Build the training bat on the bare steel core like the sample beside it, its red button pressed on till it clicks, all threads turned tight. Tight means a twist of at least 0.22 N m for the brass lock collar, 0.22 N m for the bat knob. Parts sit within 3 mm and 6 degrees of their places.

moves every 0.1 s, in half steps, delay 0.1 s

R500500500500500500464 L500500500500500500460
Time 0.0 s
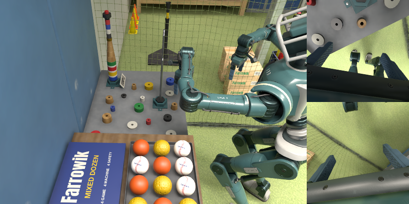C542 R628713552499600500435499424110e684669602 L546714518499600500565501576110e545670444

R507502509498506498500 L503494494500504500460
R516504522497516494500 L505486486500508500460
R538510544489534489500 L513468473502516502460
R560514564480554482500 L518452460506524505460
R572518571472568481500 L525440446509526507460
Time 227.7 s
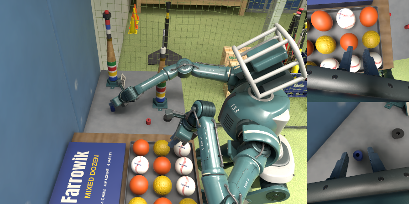C542 R451743519448571547567500574045e546681519 L523687401460591514533500594024e555672327

R489522505
R484540504500498500500
R483548506
R490546503
R496534502
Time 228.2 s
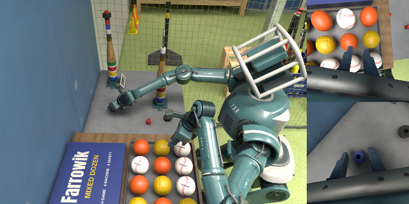C542 R448751520448571547567500575045e545688515 L523687401460591514533500594024e555672327

R498518500
hold
hold
R500498500500500500460
R500498500500500500460
R500500500500500500460
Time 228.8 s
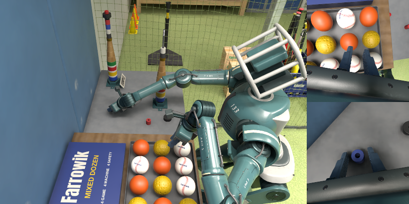C542 R447754520447571547566500575044e545692512 L523687401460591514533500594024e555672327

R500500500500500500465
hold
hold
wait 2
R500486500
R500468500
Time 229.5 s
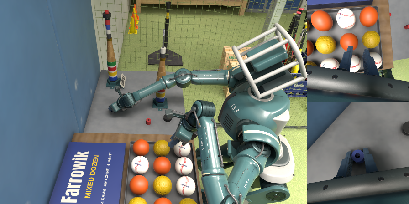C542 R447754520447571547566500575026e545692512 L523687401460591514533500594024e555672327

R502440498
R502420498
R504402496
R507394495
R511392491
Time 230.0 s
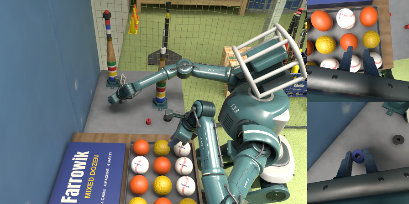C542 R448735519447571547566500575026e546681517 L523687401460591514533500594024e555672327

R515392491500500500500e515428513
R517390490500498500500
R521392490500496500500
R525394488500494500500
R529394489500492500500
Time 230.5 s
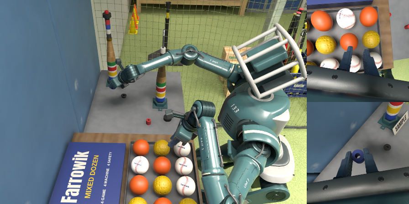C542 R452707517446571546565500576026e550663521 L523687401460591514533500594024e555672327

R533398489500490500500
R539398492500488500500
R543400494500486498500
R547404496500486498500
R552406499500484500500
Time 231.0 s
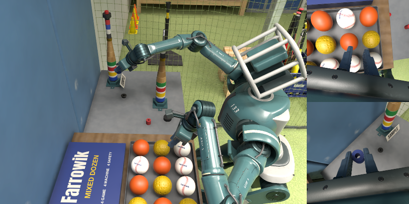C542 R462680514442571540556500583026e559648529 L523687401460591514533500594024e555672327

R558408504500482500500
R561412510498480500500
R563416510498480500500e560466542
R569418517500478500500e562470544
R571422519500478498500e560478544
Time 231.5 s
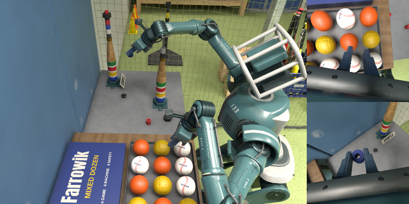C542 R478656516435570529541500591026e573637540 L523687401460591514533500594024e555672327

R574426525500480498500
R576432529500480500500
R577434533500480500500
R579438540500482498500
R580446544500484498500
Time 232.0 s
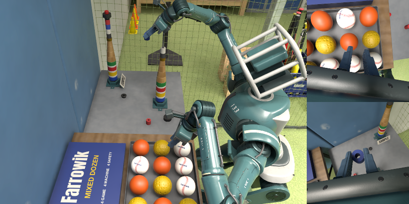C542 R498637524431570516523500597026e589634552 L523687401460591514533500594024e555671327

R578454546498484500500
R570468545498486500500
R554484541500488500500
R533500529500490498500
R514512517500492498500
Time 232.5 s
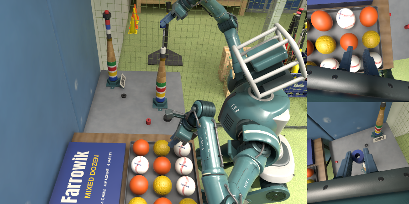C542 R515629534429570508511500599026e602638561 L523687401460591514533500594024e555671327

R503512506
R500506502
hold
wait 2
R498504500
R498506500
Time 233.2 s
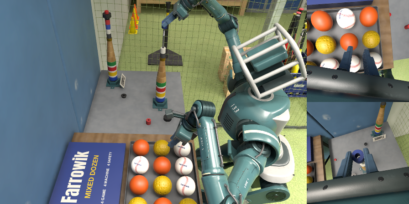C542 R517630536430571505508500600026e604640564 L523687401460591514533500594024e555671327

R498510500
R500512500
R500512500
R500510500
R500512500
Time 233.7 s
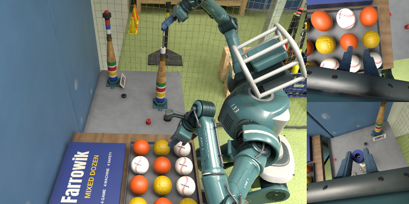C542 R516633536430571506508500600026e604642565 L523687401460591514533500594024e555671327

R500512500
R500508500
R500504500
hold
hold
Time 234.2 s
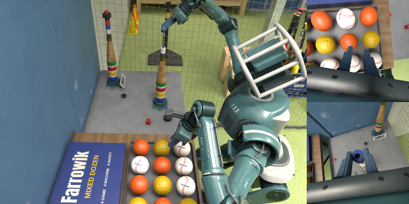C542 R516635536430571505508500600026e605643565 L523687401460591514533500594024e555671327

R500514500
R500530500e513514511
R500556500e518524518
R500574500
R500580500
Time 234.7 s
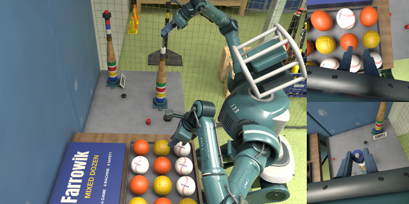C542 R516643536430571506508500600026e606645568 L523687401460591514533500594024e555672327

R500572500
R500554498
R500534498500500500518
R500516500
R500506500
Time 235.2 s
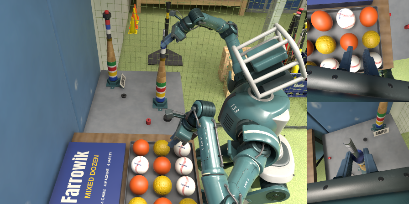C542 R516658536430571506508500600030e609653572 L523687401460591514533500594024e554672327

hold
hold
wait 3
R514498497500498500500
R533498495
R552506485500494500500
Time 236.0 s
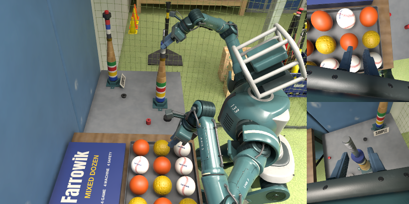C542 R517658536430571505508500600044e610654573 L523687401460591514533500594024e554672327

R561520474500488500500
R556542463500482500500
R543564452500478500500e535534515
R521586444500476500500
R504596442500476500500
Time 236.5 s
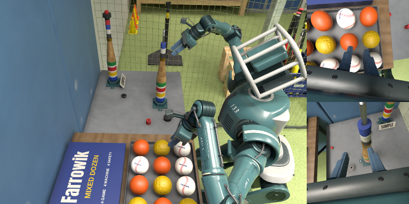C542 R531666528429570497496500600044e618661576 L523687401460591514533500594024e555672327

R487604445498476498500
R477600448498478498500
R469600449500480500500
R464598452500482500500e460504496
R460598456500484500500e452500493
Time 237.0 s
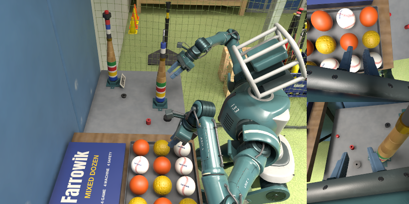C542 R527692514431571483476500597044e615667578 L523687401460591514533500594024e555671327

R456598458500484500500e441506490
R452598459500486500500e431512487
R451596463500488500500e427516483
R449596465500488502500e428518479
R449596467500488502500
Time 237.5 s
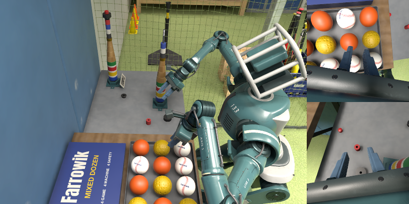C542 R516718503435571474463500593044e599669575 L523687401460591514533500594024e555671327

R451592471500492500500
R454584474500496500500
R465564483
R479542490e471520485
R488520497
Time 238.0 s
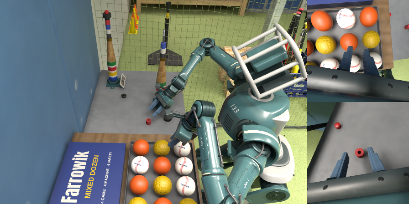C542 R505739495437571469456501590044e583678569 L523687401460591514533500594024e554672327

hold
hold
R500498502
hold
hold
R494510497
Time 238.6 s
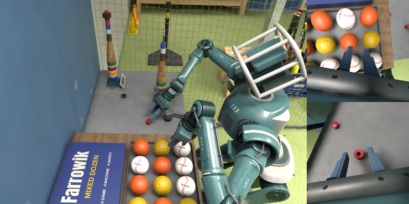C542 R503743494436571469457500590044e581679568 L523687401460591514533500594024e555672327

R487522493
R483538490
R483548490
R490546495
R496534498
